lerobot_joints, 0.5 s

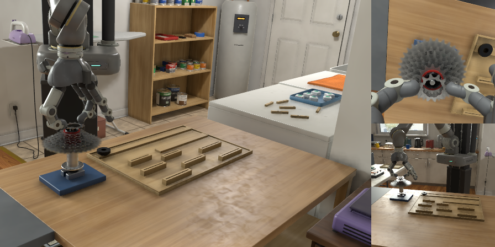R joints 14 35 19 99 -30 58 -136, 621 2 164, -1 0 -100, -65 76 1, 41, tips 0 -33 157, 30 102 173, 0 31 160, -30 108 170. Torso joints 786. Base. Camera 1655 -3 529, -91 27 -32, 26 96 7
{"j1.pos": 14.3, "j2.pos": 34.6, "j3.pos": 19.0, "j4.pos": 98.6, "j5.pos": -29.5, "j6.pos": 58.1, "j7.pos": -135.6, "grip.pos": 27, "thumb_x.pos": 0.0, "thumb_y.pos": -33.1, "thumb_z.pos": 157.4, "index_x.pos": 30.3, "index_y.pos": 102.4, "index_z.pos": 172.8, "middle_x.pos": 0.0, "middle_y.pos": 30.9, "middle_z.pos": 159.8, "ring_x.pos": -30.3, "ring_y.pos": 107.6, "ring_z.pos": 170.2, "t1.pos": 785.6, "forward.pos": 0.0, "left.pos": 0.0, "turn_left.pos": 0.0}

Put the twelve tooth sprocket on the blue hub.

{"j1.pos": 15.0, "j2.pos": 34.8, "j3.pos": 19.5, "j4.pos": 98.6, "j5.pos": -30.2, "j6.pos": 58.7, "j7.pos": -138.4, "grip.pos": 17, "thumb_x.pos": 0.0, "thumb_y.pos": -29.9, "thumb_z.pos": 156.4, "index_x.pos": 30.3, "index_y.pos": 103.1, "index_z.pos": 172.5, "middle_x.pos": 0.0, "middle_y.pos": 25.9, "middle_z.pos": 158.3, "ring_x.pos": -30.3, "ring_y.pos": 108.2, "ring_z.pos": 169.9, "t1.pos": 785.6, "forward.pos": -0.1, "left.pos": 0.0, "turn_left.pos": 0.0}
